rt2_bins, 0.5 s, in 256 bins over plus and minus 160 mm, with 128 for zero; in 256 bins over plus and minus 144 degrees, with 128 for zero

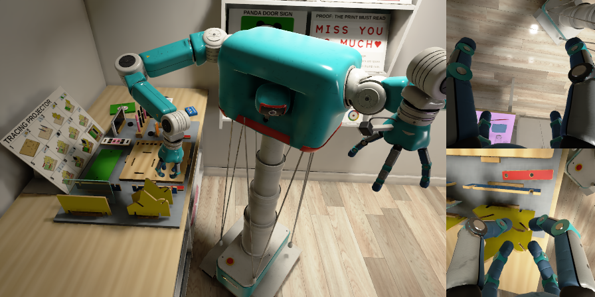R 389 -200 175, 13 -16 -98, 12 98 -15, 32, tips 0 -23 123, 23 0 123, 0 23 123, -23 0 123. L 265 390 464, 0 0 -100, 0 -100 0, 126, tips 0 73 123, 73 0 123, 0 -73 123, -73 0 123. Base. Camera 829 377 862, -61 -47 -63, -62 78 2

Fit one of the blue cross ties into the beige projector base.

0 130 119 111 128 128 128 190 128 128 128 128 128 128 128 128 128 128 128 128 128 128 128 128 128 128 0 128 128 128 128 128 128 128 128 128 128 128 128 128 128 128
